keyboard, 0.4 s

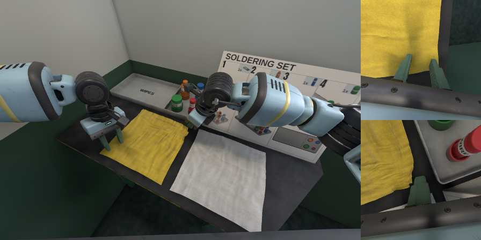R 43 404 330, -27 94 21, 57 -2 82, 0. L -234 403 244, -4 98 -19, -66 -17 -73, 36. Base. Camera 432, 0 75 66, 100 0 0

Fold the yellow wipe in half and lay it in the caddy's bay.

R> a2 r11 w1 L> r8 s1
